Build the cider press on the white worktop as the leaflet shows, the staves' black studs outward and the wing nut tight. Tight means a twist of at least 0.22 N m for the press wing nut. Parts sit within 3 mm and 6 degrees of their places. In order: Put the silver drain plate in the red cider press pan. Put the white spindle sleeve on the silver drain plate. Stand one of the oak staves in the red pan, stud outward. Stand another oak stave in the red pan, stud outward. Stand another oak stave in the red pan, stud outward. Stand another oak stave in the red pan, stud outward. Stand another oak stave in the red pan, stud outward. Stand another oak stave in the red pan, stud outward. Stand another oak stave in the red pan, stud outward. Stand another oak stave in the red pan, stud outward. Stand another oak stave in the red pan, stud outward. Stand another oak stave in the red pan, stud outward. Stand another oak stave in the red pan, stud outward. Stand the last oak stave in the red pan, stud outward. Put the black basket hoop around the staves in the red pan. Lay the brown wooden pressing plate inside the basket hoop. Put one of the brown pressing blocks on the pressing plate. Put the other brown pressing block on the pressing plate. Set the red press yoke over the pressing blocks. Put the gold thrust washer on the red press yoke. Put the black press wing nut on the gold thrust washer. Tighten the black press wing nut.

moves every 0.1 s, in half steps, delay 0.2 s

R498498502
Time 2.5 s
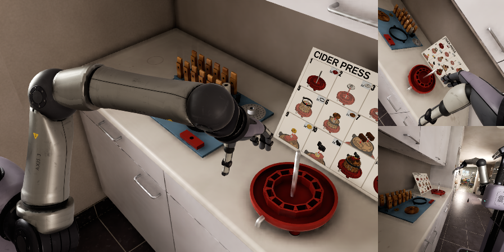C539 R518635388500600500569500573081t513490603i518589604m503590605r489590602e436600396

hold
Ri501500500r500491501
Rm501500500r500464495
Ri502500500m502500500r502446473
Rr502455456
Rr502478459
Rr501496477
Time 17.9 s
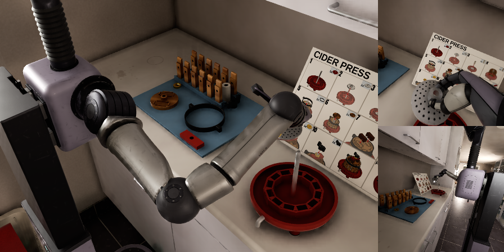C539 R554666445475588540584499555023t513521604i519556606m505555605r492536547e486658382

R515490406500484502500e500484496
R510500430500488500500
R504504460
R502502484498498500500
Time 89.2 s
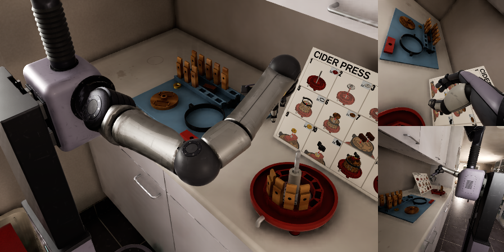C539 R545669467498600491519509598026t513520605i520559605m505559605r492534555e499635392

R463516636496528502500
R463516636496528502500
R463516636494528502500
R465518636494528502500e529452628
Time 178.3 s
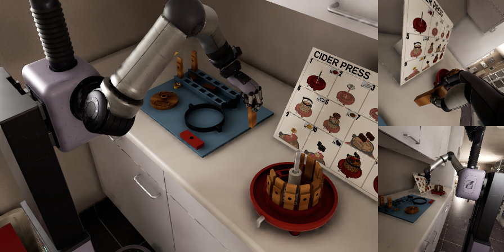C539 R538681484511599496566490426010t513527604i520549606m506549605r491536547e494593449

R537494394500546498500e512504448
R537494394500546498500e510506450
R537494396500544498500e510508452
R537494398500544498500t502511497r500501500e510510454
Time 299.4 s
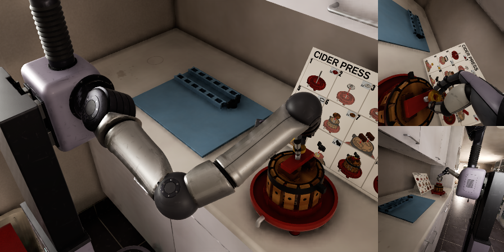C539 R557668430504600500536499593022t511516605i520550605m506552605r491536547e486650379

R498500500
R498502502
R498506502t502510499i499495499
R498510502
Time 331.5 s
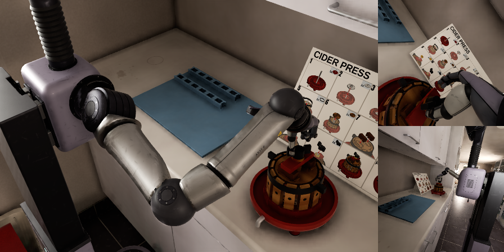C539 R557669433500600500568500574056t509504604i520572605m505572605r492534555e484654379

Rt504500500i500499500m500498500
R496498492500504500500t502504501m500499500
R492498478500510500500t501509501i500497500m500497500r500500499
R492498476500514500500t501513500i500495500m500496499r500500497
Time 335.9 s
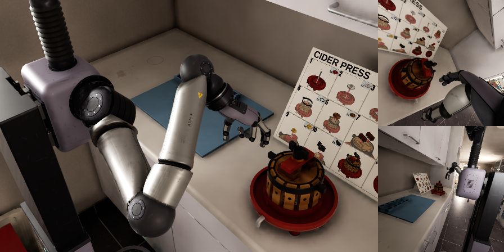C539 R523655422500600500597500475070t513498604i520580605m505580605r492534556e474655373

hold
hold
hold
hold
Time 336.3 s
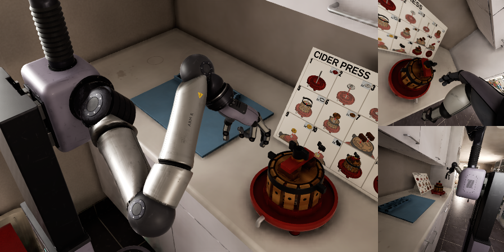C539 R523655422500600500597500475070t513498604i520580605m505580605r492534556e474655373

hold
hold
hold
hold
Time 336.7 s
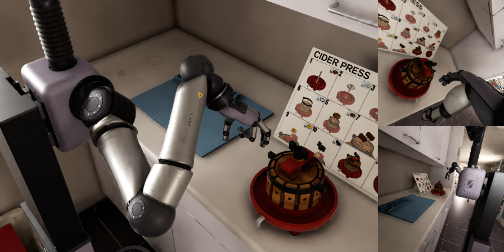C539 R523655422500600500597500475070t513498604i520580605m505580605r492534556e474655373

done
